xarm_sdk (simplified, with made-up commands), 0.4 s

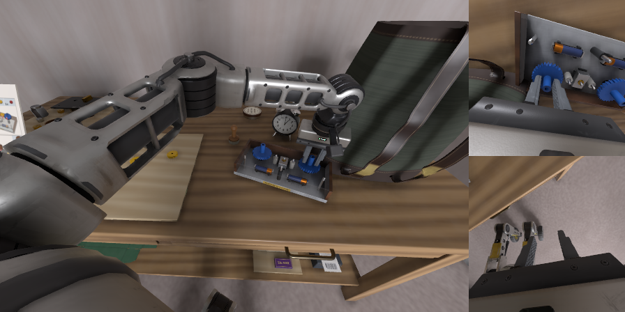R 329 -290 946, 0 0 -100, 16 -99 0, 44. L 542 2 842, 17 1 -98, -7 100 0, 23. Base. Head 27 41. Camera 115 38 1172, 67 34 -66, 45 -89 0
right.set_servo_cartesian([329.2, -290.5, 946.1, -180.0, 0.2, 9.2])
right.set_gripper_position(337)
left.set_servo_cartesian([542.0, 1.6, 842.4, -179.9, 10.0, -176.2])
left.set_gripper_position(179)
base.move(0.0, 0.0, 0.0)
head.move(27.0, 41.0)

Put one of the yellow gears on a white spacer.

right.set_servo_cartesian([329.1, -290.5, 946.1, -180.0, 0.2, 9.2])
right.set_gripper_position(340)
left.set_servo_cartesian([541.4, 2.4, 858.5, -180.0, 10.1, -176.3])
head.move(26.9, 41.0)
